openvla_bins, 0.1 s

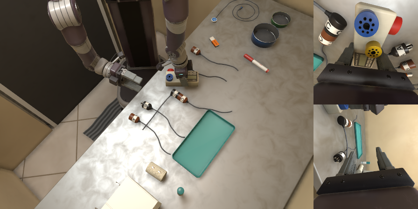R -78 -84 984, 89 44 -11, 11 -44 -89, 55. L 131 -124 1081, 27 41 87, 5 -91 41, 60. Camera 975, -8 -42 -91

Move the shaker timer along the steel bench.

128 128 128 128 128 128 157 128 128 128 128 128 128 221
